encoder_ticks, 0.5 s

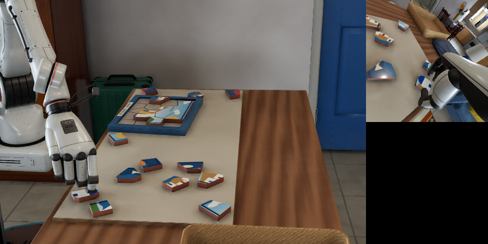R joints 54 7 117 -7 22 -4, 426 -454 40, -1 0 -100, 58 -82 0, 30, tips 23 30 157, 23 102 158, 9 62 105, -14 57 94, -30 56 84. Torso joints 385. Base. Camera 847 -1635 697, -13 92 -37, 99 12 -3
2661,2124,3384,1973,2295,2006,30,23,30,157,23,102,158,9,62,105,-14,57,94,-30,56,84,385,0,0,2048

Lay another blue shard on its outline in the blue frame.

2664,2135,3389,1988,2273,2009,30,22,30,157,23,102,158,9,62,105,-14,57,93,-30,55,85,385,0,0,2048
